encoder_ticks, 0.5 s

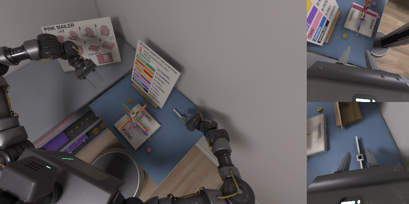R joints 102 59 -123 92 -25 27 -110, 598 -336 62, 30 64 -71, 90 -43 0, 44. L joints 123 40 -115 98 -53 48 -122, 518 190 244, -15 -55 -82, -97 25 1, 44. Torso joints 601. Base. Camera 264 -249 961, 36 14 -92, 40 -91 2
3208,2720,648,3091,1759,2350,791,44,3448,2509,742,3160,1450,2599,661,44,601,0,0,2048

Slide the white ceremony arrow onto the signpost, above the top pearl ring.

3147,2707,650,3064,1801,2340,771,44,3448,2509,742,3160,1450,2599,661,44,601,0,0,2048
